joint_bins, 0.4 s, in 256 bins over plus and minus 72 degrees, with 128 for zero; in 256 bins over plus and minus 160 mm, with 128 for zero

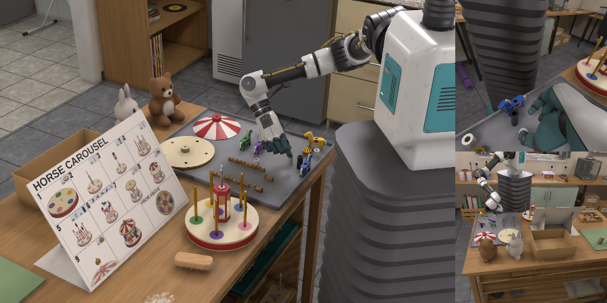R joints -15 59 84 98 -99 -82, 160 -451 864, -50 6 -87, 12 99 0, 17, tips 15 24 125, 16 69 125, 6 44 75, -10 40 66, -21 39 60. Torso joints 455. Base. Camera 570 1076 1860, -12 -84 -54, -99 14 0

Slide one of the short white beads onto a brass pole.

129 127 125 127 127 126 46 128 128 128 128 128 128 128 128 128 128 128 128 128 128 128 128 128 128 128
